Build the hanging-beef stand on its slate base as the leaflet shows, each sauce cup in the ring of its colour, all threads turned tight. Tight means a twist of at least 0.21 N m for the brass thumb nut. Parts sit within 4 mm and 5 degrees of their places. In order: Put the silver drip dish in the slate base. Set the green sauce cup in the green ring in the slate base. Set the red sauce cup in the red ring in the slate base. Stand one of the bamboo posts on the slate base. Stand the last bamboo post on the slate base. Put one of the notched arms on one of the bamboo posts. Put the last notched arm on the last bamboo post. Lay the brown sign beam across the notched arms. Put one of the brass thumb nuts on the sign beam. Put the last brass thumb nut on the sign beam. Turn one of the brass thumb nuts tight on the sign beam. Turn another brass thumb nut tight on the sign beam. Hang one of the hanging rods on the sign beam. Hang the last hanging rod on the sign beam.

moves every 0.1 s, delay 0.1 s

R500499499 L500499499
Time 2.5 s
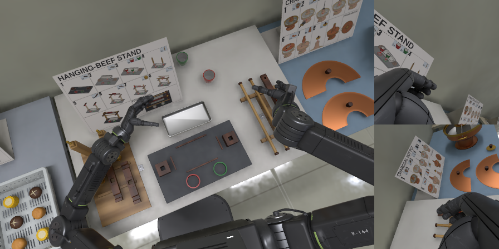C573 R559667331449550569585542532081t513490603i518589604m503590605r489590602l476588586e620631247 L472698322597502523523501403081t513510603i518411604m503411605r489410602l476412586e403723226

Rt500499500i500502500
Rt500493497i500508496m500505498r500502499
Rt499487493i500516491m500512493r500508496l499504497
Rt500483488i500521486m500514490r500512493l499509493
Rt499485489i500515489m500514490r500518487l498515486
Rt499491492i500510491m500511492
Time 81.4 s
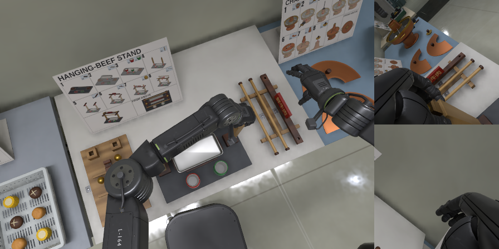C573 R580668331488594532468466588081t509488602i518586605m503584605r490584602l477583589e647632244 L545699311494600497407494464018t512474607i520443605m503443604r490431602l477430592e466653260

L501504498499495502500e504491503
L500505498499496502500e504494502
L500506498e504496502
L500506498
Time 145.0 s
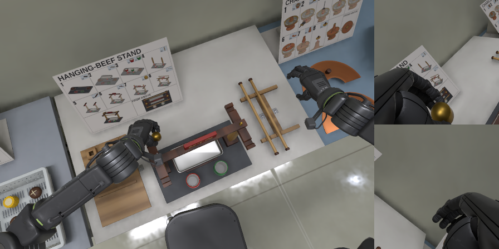C573 R579668331488594531468466589048t507509604i518570605m503570605r490569602l477571591e647628245 L481676296528596501502500400023t512478605i518442607m503443608r492466555l482467550e409647222

L569499514501505500500t499497499e541487553
L569500514501505500500t500496498e544483550
L569503514501506500500t500494497e548489546
L568507514501506500500t501491496e552497541
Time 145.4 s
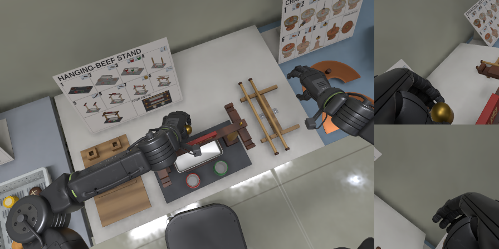C573 R579668331488594532468466589048t507509604i518570605m503570605r490569602l477571591e647628244 L506676302527596499496500400024t512480605i518443606m503444608r492466555l482467550e425643244

L566512513501505500500t501487496e553505535
L564516513501504500500t502484496e555509530
L558519512501504500500e552510524
L552520510501504499500
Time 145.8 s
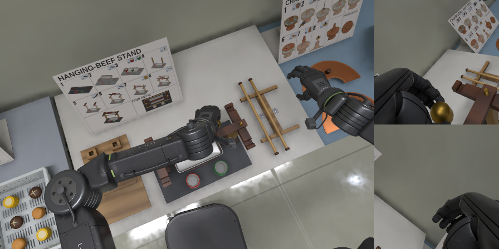C573 R579668331488594531468466589048t507509604i518570605m503570605r490569602l477571591e647628244 L527681307527596497490500400023t512477604i518441607m503443608r492466555l482467550e443645255

L544520509501503499500
L538519507501503499500
L530515506
L523512504501502500500
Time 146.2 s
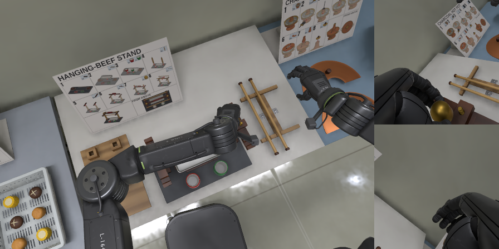C573 R579668331488594532468466589048t507509604i518570605m503570605r490569602l477571591e647628244 L541687310527596496487500401023t513477604i519441607m503442608r492466555l482467550e455648259

L513507502
L506504500
hold
hold
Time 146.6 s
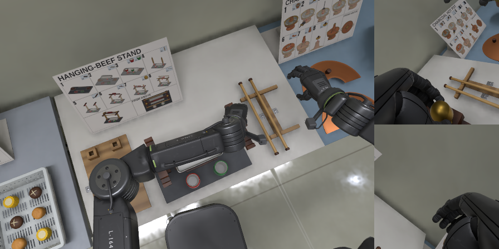C573 R579668331488594532468466589048t507509604i518570605m503570605r490569602l477571591e647628244 L545690311526596497485500401023t513477604i519441607m503442608r492466555l482467550e459649259

L499499499
hold
L499500499
L499502499
L499504499
L499505499500499499500
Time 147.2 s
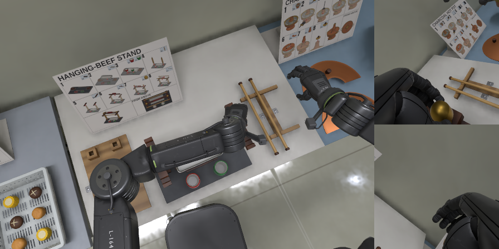C573 R579668331488594532468466589048t507509604i518570605m503570605r490569602l477571591e647628244 L545690311527596497486501401023t513477604i519441607m503442608r492466555l482467550e459650259

L500505498
L500505498
L499506498
L499506499
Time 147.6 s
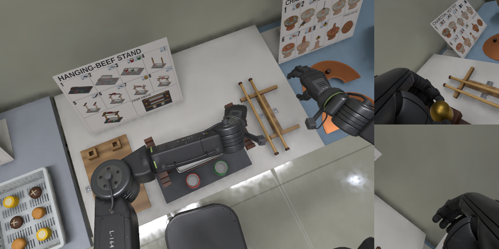C573 R579668331488594532468466589048t507509604i518570605m503570605r490569602l477571591e647628244 L545692311527596497486501401023t513477604i519441607m503442608r492466555l482467550e459651259

L499505499
hold
hold
L499497498
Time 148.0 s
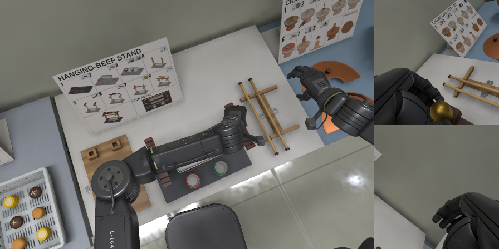C573 R579668330488594532468466589048t507509604i518570605m503570605r490569602l477571591e647628244 L545694311527596497486501401023t513477604i519441607m503442608r492466555l482467550e459652259

L499493498
L499489499
L499488499
L499490498e500492502
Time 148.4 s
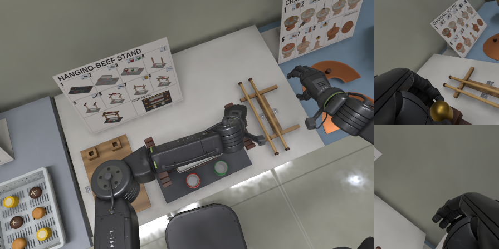C573 R579668331488594531468466589048t507509604i518570605m503570605r490569602l477571591e647628244 L545691311527596497486501401023t513477604i519441607m503442608r492466555l482467550e459651259

hold
hold
hold
hold
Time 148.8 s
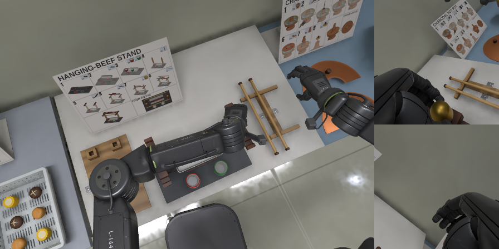C573 R579668331488594532468466589048t507509604i518570605m503570605r490569602l477571591e647628244 L545690311527596497486501401023t513477604i519441607m503442608r492466555l482467550e459649259

L500499499500501503500
L500498499501501505500
L501498499501501508500
L501498498501500509500
L501498498501500509500
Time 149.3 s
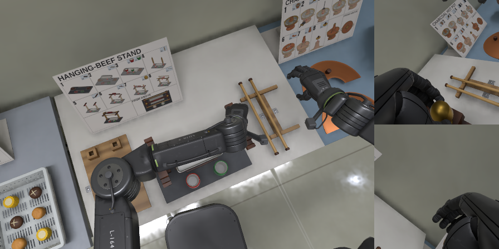C573 R579668331488594532468466589048t507509604i518570605m503570605r490569602l477571591e647628244 L545690311522598497486500401023t513477604i519441607m503442608r492466555l482467550e461647260

L500498499501500507500
hold
L499499498500500502500
L499499498
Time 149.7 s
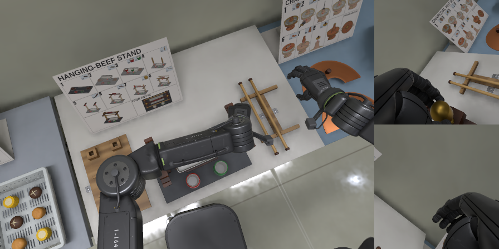C573 R579668331488594532468466589048t507509604i518570605m503570605r490569602l477571591e647628244 L545690311515599498486500401023t513477604i519441607m503442608r492466555l482467550e463646261

hold
hold
L499500499
L499502499
L499504498
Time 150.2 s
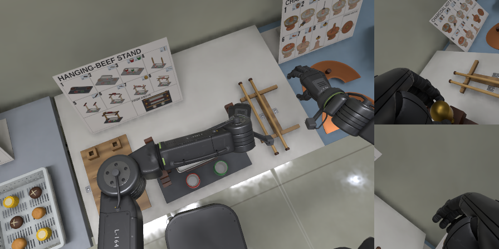C573 R579668331488594532468466589048t507509604i518570605m503570605r490569602l477571591e647628244 L545690311514599497486500401023t513477604i519441607m503442608r492466555l482467550e464646261

L499506498
L499506498
L499506498
L499506498
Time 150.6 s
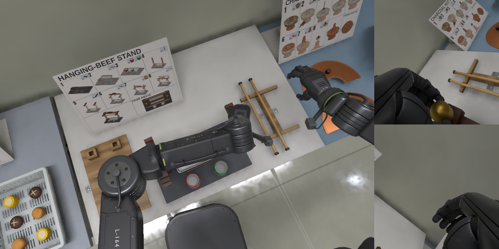C573 R579668331488594532468466589048t507509604i518570605m503570605r490569602l477571591e647628244 L545692311514599497486500401023t513477604i519441607m503442608r492466555l482467550e464647261

L499506498
L499505499
hold
hold
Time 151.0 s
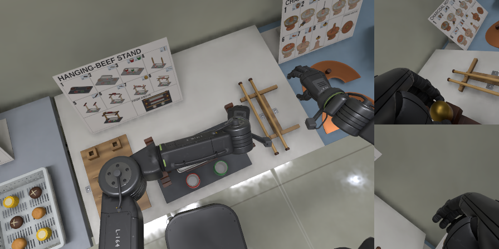C573 R579668330488594532468466589048t507509604i518570605m503570605r490569602l477571591e647628244 L545694311514599498486500401023t513477604i519441607m503442608r492466555l482467550e464648261

hold
Lt497513500i500492500m500493500
Lt496518499
Lt497518499i499491500
Lt498511499i500493499m500494499
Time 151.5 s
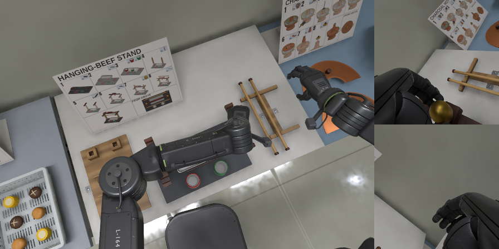C573 R579668331488594531468466589048t507509604i518570605m503570605r490569602l477571591e647628245 L545694311514599498486500401040t510488604i519435607m503437608r492466555l482467550e464648261

Lt500501500i500497499m500495498
Lt500496501i500499499
hold
hold
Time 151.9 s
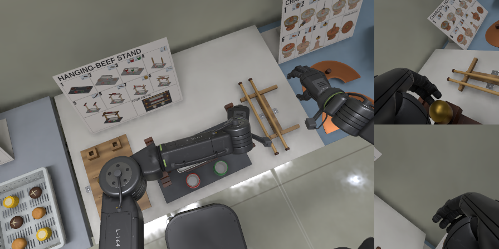C573 R579668331488594532468466589048t507509604i518570605m503570605r490569602l477571591e647628244 L545694311514599498486500401049t510493603i518431606m503432606r492466555l482467550e464648261

hold
L499492498t500499500
L498483498m500500499e500488503
L497471499e498473505
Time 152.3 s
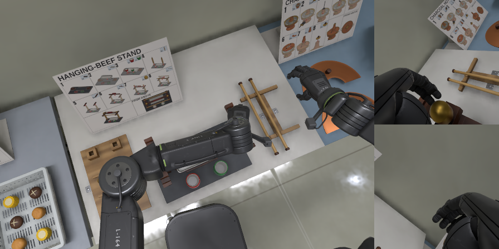C573 R579668331488594531468466589048t507509604i518570605m503570605r490569602l477571591e647628244 L545693311514599497486500401046t510490604i518431606m503431606r492466555l482467550e464648261

L492463498500501501500e494466505
L478465493500504501500e476469500
L462472488500508501500
L446483483501512501500
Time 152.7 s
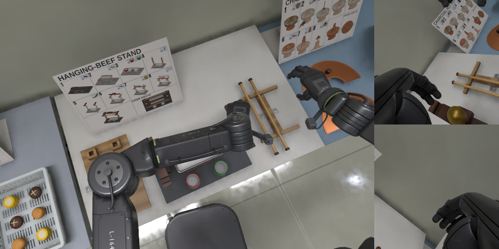C573 R579668331488594531468466589048t507509604i518570605m503570605r490569602l477571591e647628244 L541683310513599498483500401046t510490604i518431606m503431605r492466555l482467550e461639262

L436491480501514501500
L432496478501515501500
L431499476500515501500
L432501476500515501500
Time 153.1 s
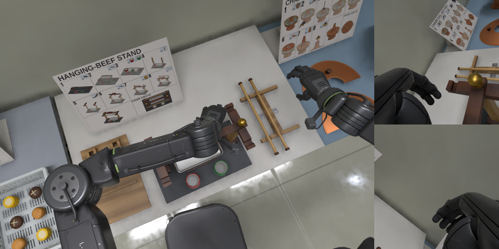C573 R579668331488594532468466589048t507509604i518570605m503570605r490569602l477571591e647628244 L521680304512599497469501405046t510490604i518431606m503431605r492466555l482467550e441637255

L432502476500515502500
L431503477501516502500
L431504477501516502500
L430506477501516501500
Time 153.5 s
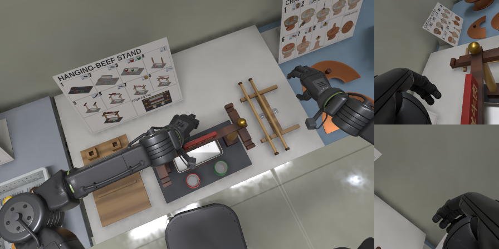C573 R579668331488594532468466589048t507509604i518570605m503570605r490569602l477571591e647628244 L500681297509600497453502412046t510490604i518431606m503431605r492466555l482467550e421637241

L431506477501516501500
L431507477501516501500
L431507477501516502500
L431511478501516502500
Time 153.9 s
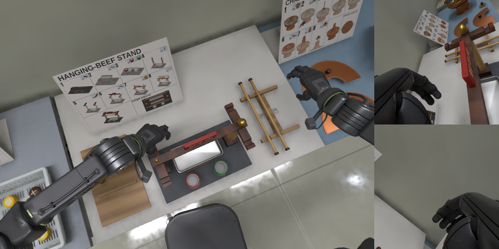C573 R579668330488594532468466589048t507509604i518570605m503570605r490569602l477571591e647628244 L478683289507600497438502421046t510490604i518431606m503431605r492466555l482467550e407637223

L433516478501516501500
L435523479501516501500e487502458
L439531480501516501500e491503466
L444539481501516502500
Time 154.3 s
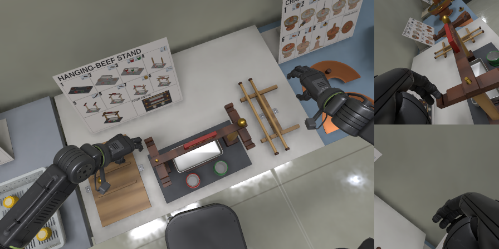C573 R579668330488594532468466589048t507509604i518570605m503570605r490569602l477571591e647628244 L454690282505600497424502435046t510490604i518431606m503431605r492466555l482467550e400638203

L448546483501516502500
L452550484501516502500
L454552484502515502500
L456553484502515502500
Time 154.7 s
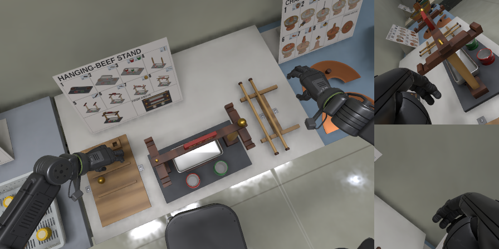C573 R579668330488594532468466589048t507509604i518570605m503570605r490569602l477571591e647629244 L437705277503600497413502450046t510490604i518431606m503431605r492466555l482467550e400642199

L457552485502515502500
L460549486501514502500
L464545487501513502500
L469539489501511502500
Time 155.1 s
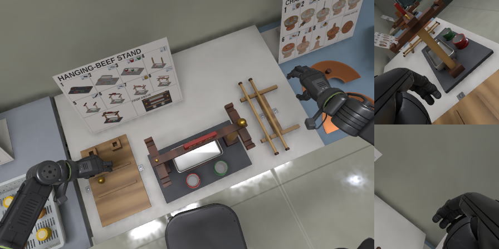C573 R579668330488594532468466589048t507509604i518570605m503570605r490569602l477571591e647629244 L424722272502600499407501464046t510490604i518431606m503431605r492466555l482467550e401648200

L473533490501510502500
L478527492501508502500e506510510
L483521493501506501500e505508510
L490513495501504501500
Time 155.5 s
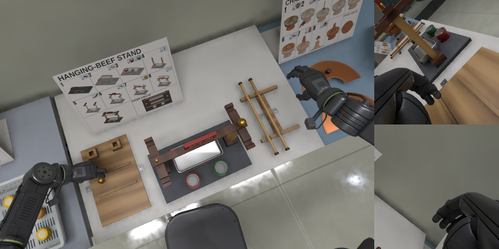C573 R579668330488594532468466589048t507509604i518570605m503570605r490569602l477571591e647628244 L416732270500600499404500474046t510490604i518431606m503431605r492466555l482467550e403652203

hold
hold
hold
hold
L500507499t503498500i502502499m502502500
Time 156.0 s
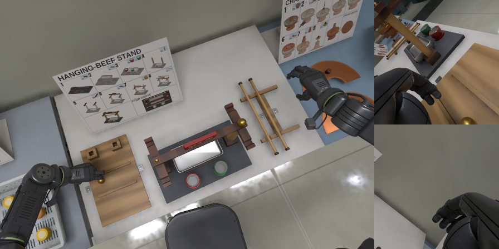C573 R579668330488594532468466589048t507509604i518570605m503570605r490569602l477571591e647628244 L415733269500600500403500476046t510490604i518431606m503431605r492466555l482467550e403653203

L500516500t503496500i502501500m502501500
L501526500t503488499i501504499m502505499r500500499l500500499
L501532500t501497500i500501500m501501500r500501500l501500500
L501534500t500502500i500501500r500500501l501500500
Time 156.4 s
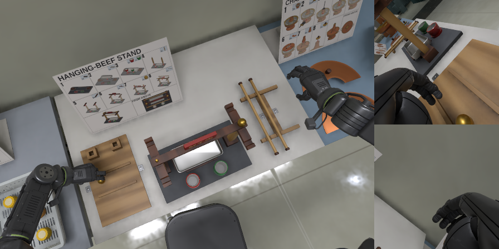C573 R579668330488594532468466589048t507509604i518570605m503570605r490569602l477571591e647628244 L415740269500600500403500475035t513482604i520434605m505435604r492466555l482467550e405657206

L501533499t500506501r500500501l500500501
L501530499
L501526499
L500520499
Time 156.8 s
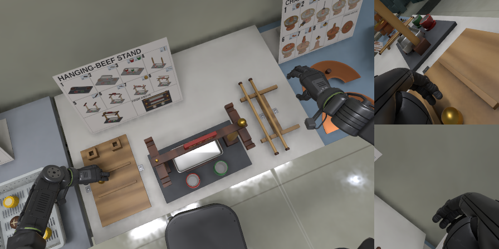C573 R579668330488594532468466589048t507509604i518570605m503570605r490569602l477571591e647628244 L415750269500600500403500476042t513488605i520433605m505434605r492466556l482467550e408662209

L500515499
L500509499
hold
hold
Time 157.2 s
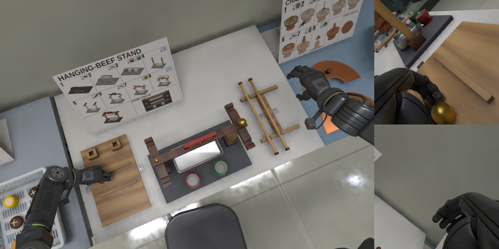C573 R579668330488594532468466589048t507509604i518570605m503570605r490569602l477571591e647628244 L415755269500600500403500475042t513488605i520434605m505434605r492466556l482467550e412666212

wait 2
Lt501488500i498504501m498505501
Li499504501
Li499504501m498505502
Lt501494500i500505501m499506501
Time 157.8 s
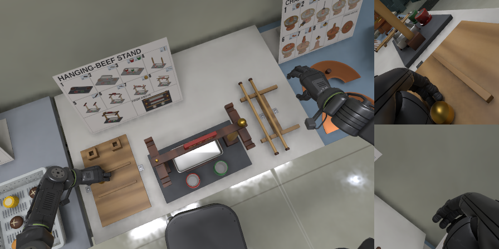C573 R579668330488594532468466589048t507509604i518570605m503570605r490569602l477571591e647628244 L415755269500600500403500475029t513479605i519437606m504438606r492466556l482467550e412666212

Lt501496500i499506500m500506500
Lt501495499i499507500m500508499
Li499509499m500508498
Lt500495498m500509497
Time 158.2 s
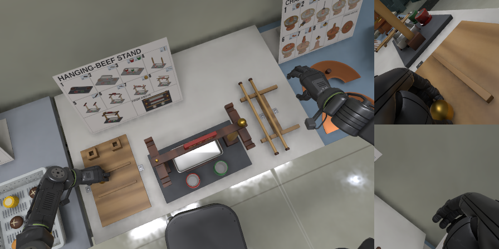C573 R579668330488594532468466589048t507509604i518570605m503570605r490569602l477571591e647628244 L415755269500600500403500475024t514478605i518439607m503442607r492466556l482467550e412666212

Lt499495498m501509496
Lt498493498
Lt498488498m501506498
Lt499484497
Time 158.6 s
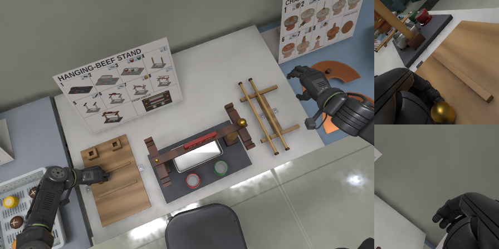C573 R579668330488594532468466589048t507509604i518570605m503570605r490569602l477571591e647628244 L415755269500600500403500475023t514480605i518443607m503447605r492466556l482467550e412666212

hold
hold
L500492499t498495499
L501484499t498493498
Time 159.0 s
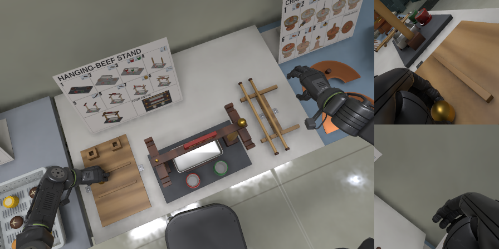C573 R579668330488594532468466589048t507509604i518570605m503570605r490569602l477571591e647628244 L415755269500600500403500475022t513478605i518442607m503446606r492466556l482467550e412666212

L502474500t499491497e487481492
L505465501500499500500t500487496
L513458503500497500500t501484495
L523453507500494499500t501481495
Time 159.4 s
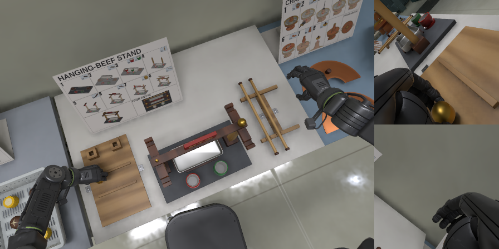C573 R579668330488594532468466589048t507509604i518570605m503570605r490569602l477571591e647628244 L416747270499600500403499475022t512479605i518443607m503446606r492466556l482467550e407659208

L532452509500492499500
L537452511500491499500
L537455511500491499500
L535459511500492499500e494480496
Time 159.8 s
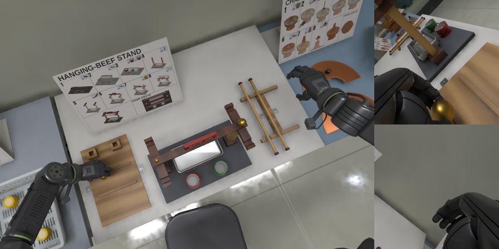C573 R579668330488594532468466589048t507509604i518570605m503570605r490569602l477571591e647628244 L425732273499600500406499467021t513476604i518440607m503445606r492466556l482467550e403651203

L530465509500493499500
L526470508500494499500
L521476506500495499500
L517481504500496500500
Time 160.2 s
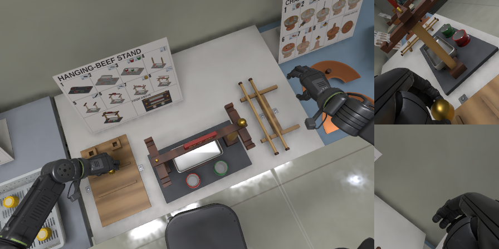C573 R579668331488594532468466589048t507509604i518570605m503570605r490569602l477571591e647628244 L434721276500600500408500460021t513476604i518440607m503445606r492466556l482467550e402647203

L511487502
hold
hold
L500499499500500499500
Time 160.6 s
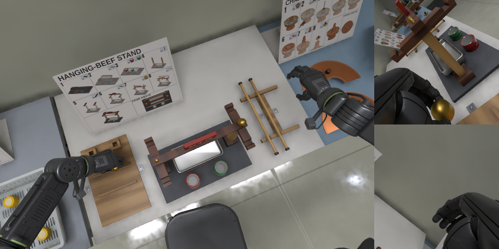C573 R579668330488594532468466589048t507509604i518570605m503570605r490569602l477571591e647628244 L439717278499600500410499457021t513476604i518440607m503444606r492466556l482467550e401646203

hold
L500499499
hold
B497496500
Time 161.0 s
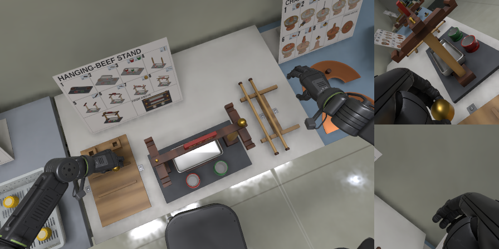C573 R579668330488594532468466589048t507509604i518570605m503570605r490569602l477571591e647628244 L439717278500600500410500457021t513476604i518440607m503445606r492466556l482467550e401646203

B491486500
B483475500
B479470500
B482473500
